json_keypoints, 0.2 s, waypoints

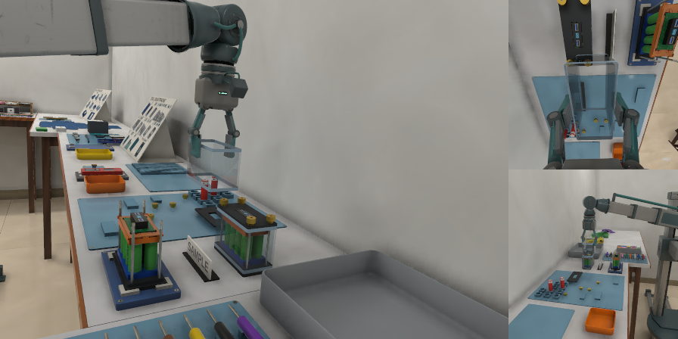R 309 -651 985, 0 0 -100, -1 100 0, 57. Base. Camera -307 -379 1086, 84 -50 -19, -50 -86 9
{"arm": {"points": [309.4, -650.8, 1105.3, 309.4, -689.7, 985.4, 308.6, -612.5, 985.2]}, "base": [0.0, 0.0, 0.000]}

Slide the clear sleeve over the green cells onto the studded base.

{"arm": {"points": [276.4, -597.4, 1109.7, 276.4, -633.8, 989.8, 275.4, -561.2, 989.7]}, "base": [-0.2, 0.0, 0.000]}
